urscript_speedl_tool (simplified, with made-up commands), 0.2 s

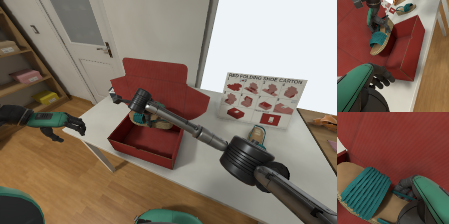R -79 410 384, -1 100 0, 25 0 97, 57, tips 15 8 124, 21 80 125, 4 79 125, -12 79 122, -27 78 109. L -407 396 276, 8 100 4, -91 8 -40, 66, tips 14 -6 124, 21 -87 125, 4 -87 125, -13 -88 121, -28 -89 109. Base. Head 7 39. Camera 1358, -1 69 73, 100 1 0

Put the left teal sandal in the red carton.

right: speedl(in_tool([0.003, 0.047, 0.201, -0.02, -0.01, -0.12]), a=5)
right: rq_move(143)
right: set_thumb([0.000, 0.000, 0.000])
right: set_index([0.000, 0.000, 0.000])
right: set_middle([0.000, 0.000, 0.000])
right: set_ring([0.000, 0.000, 0.000])
right: set_little([0.000, 0.000, 0.000])
left: speedl(in_tool([0.000, 0.000, 0.000, 0.00, 0.00, 0.00]), a=5)
left: rq_move(79)
left: set_thumb([0.000, 0.000, 0.000])
left: set_index([0.000, 0.000, 0.000])
left: set_middle([0.000, 0.000, 0.000])
left: set_ring([0.000, 0.000, 0.000])
left: set_little([0.000, 0.000, 0.000])
set_base([0.000, 0.000, 0.00])
set_head([0.00, 0.00])
